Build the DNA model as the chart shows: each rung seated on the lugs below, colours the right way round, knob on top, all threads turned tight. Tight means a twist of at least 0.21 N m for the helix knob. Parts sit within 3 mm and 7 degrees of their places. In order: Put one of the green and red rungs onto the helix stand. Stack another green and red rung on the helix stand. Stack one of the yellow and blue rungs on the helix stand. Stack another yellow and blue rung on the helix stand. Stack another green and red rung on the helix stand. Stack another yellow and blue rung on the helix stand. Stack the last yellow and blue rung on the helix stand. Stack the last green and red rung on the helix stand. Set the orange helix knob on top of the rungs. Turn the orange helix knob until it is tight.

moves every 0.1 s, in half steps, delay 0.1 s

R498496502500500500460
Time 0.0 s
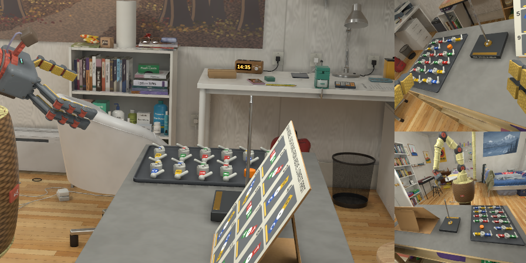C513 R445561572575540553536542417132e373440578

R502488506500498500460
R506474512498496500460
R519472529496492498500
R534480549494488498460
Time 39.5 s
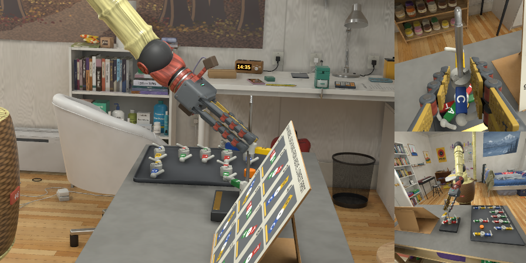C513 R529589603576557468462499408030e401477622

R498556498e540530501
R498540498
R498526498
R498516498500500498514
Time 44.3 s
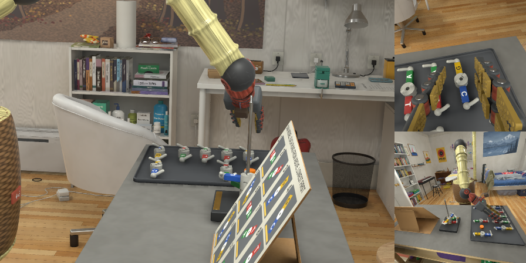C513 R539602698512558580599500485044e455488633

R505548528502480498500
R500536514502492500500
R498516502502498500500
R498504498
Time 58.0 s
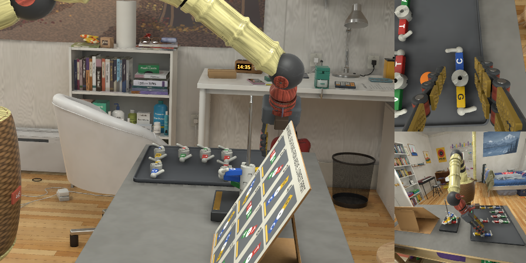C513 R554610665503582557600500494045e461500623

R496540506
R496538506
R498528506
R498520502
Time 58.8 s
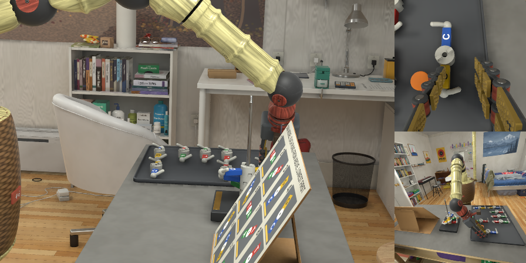C513 R554620666503582557600500494045e463507624

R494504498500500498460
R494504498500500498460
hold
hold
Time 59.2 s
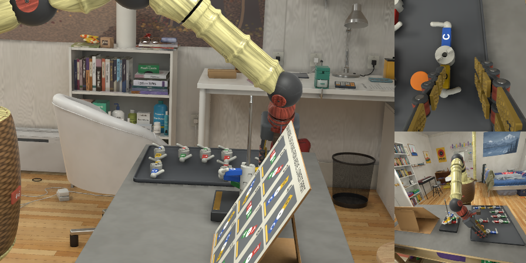C513 R554620666503582558600500494042e463507624

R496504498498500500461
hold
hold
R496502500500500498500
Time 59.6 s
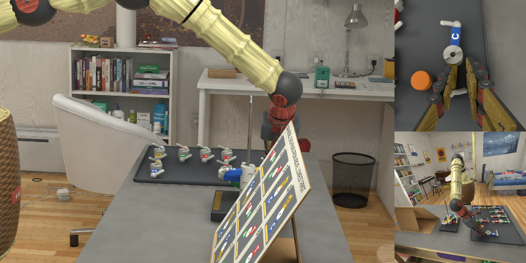C513 R554620666503582557600501494014e463507624

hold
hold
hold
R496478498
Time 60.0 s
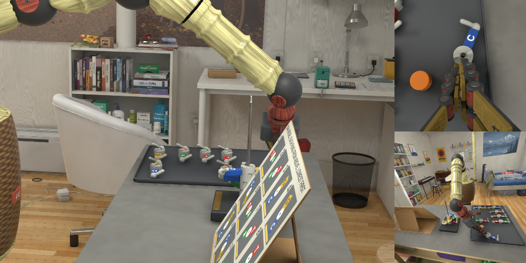C513 R554621666503582557600500494000e463507624

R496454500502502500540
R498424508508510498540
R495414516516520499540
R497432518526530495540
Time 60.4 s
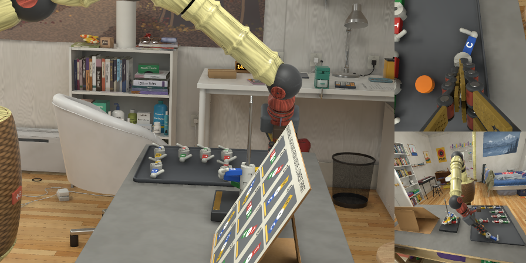C513 R554611668507580560599500489000e459496624

R498464514532536493540
R498500510532538491536
R498520506528536491500
R496530502520526493500
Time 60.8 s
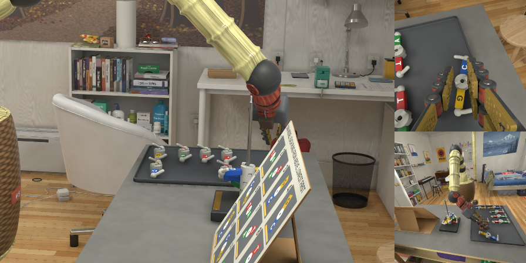C513 R554604671525566570594499467025e456490622

R498524500512516494500
R498512498506508496500
hold
hold
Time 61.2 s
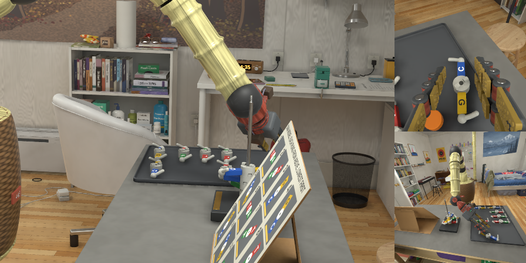C513 R554610672538558573589500454044e456492621

hold
hold
hold
R500512504
R504528508500502500500
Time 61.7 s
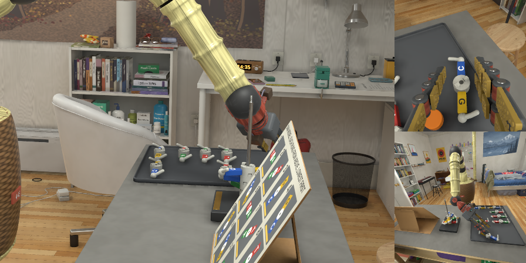C513 R554610672538558573589500454044e457493621

R504538508
R504534506
R500528504
R498520502
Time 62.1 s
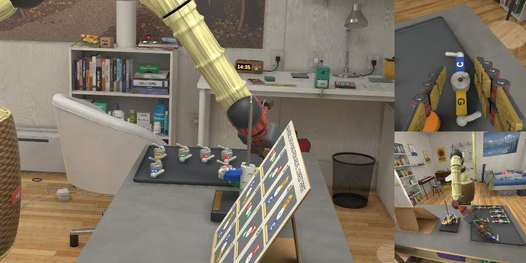C513 R556618674538558572589500454044e459500623

R496508500
hold
hold
R498496498500500500460
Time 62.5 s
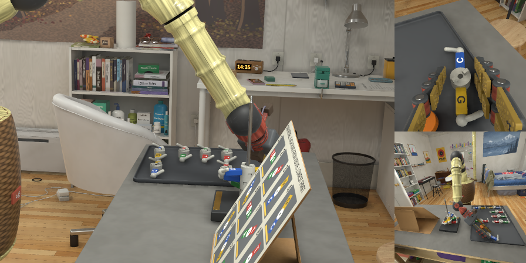C513 R555620674538558572589500454044e460501623

R498498498500500500460
R498496498500500500460
hold
R496496500502500500461
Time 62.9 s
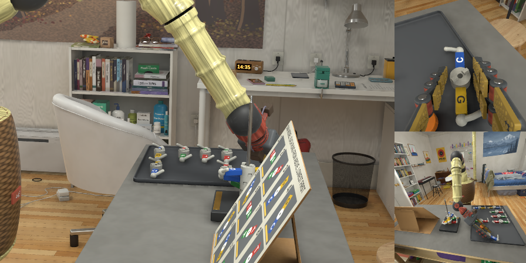C513 R556621674538558572589500454032e460501623

hold
R498496498500500500500
hold
hold
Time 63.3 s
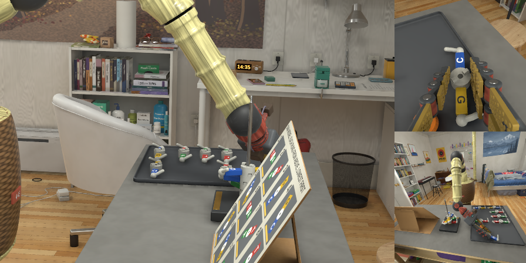C513 R556621674538558572589500454030e460501623

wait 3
R496496498
R496496496
hold
R498496498
hold
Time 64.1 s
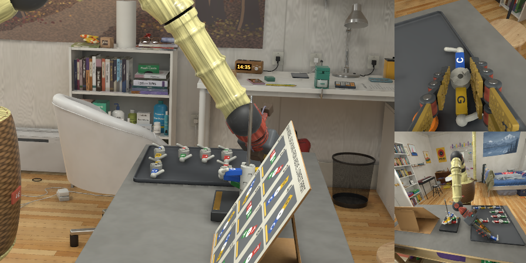C513 R556621674538558572589500454030e460501622

R498492500
R498474500
R498450498
R496416492500504500500
R495394482500508500500
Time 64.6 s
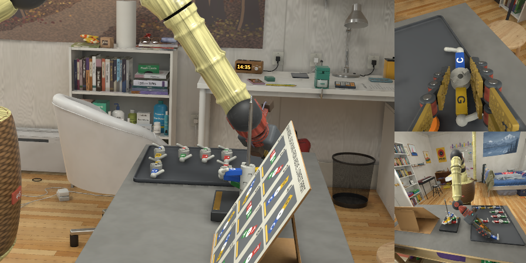C513 R556614673538558572588500453030e457493622

R495384462500512500500
R498388442500512500500
R501394420500510500500
R503400408500508500500
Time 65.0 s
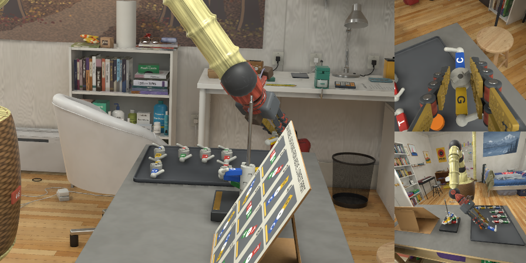C513 R555591664545558568584499445030e448475618

R503404400500506500500
R503406398500504500500
R501408396500504500500
R500410394500504502500
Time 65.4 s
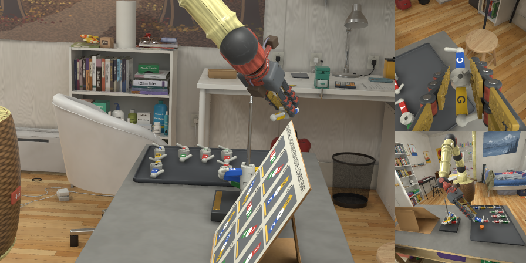C513 R556572644548558566581499442030e440465608

R492410392500504502500
R482414391500504500500
R468424395500506500500
R453436400500506500500
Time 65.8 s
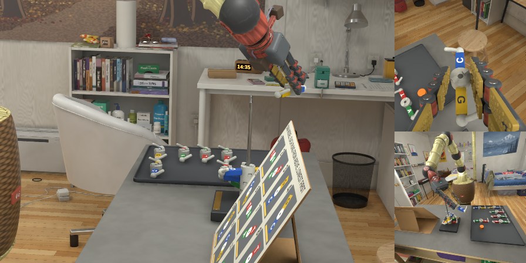C513 R554556624550558565579500439030e433459601

R441458414500506500500
R438478430500504500500
R448496454500502500500
R463504475500502502500
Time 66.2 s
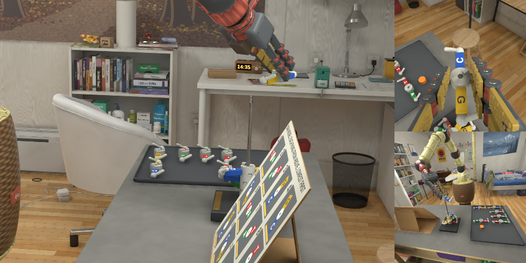C513 R542547604553557562576499435030e421450594

R480506491
hold
hold
hold
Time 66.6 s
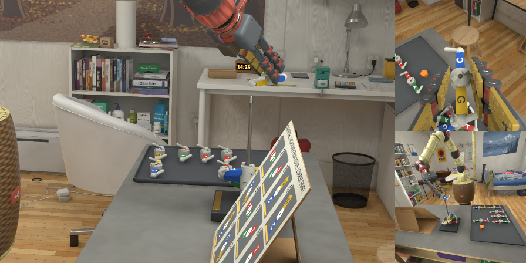C513 R538548602553558562576500435030e420450593

hold
hold
hold
R496498502
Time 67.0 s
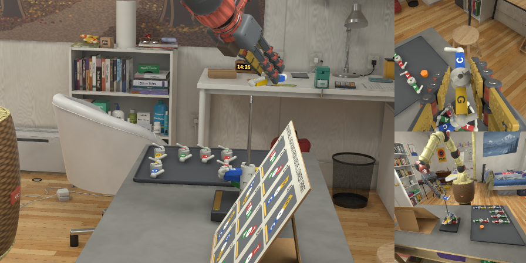C513 R538548602553558562576500435030e420450593

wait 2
R498496502
hold
R490498500
R478500497
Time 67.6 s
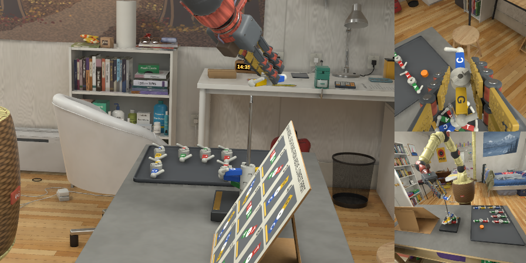C513 R538549602553558562576500435030e420449593

R468504495
R464506493
R468510493
R476516495
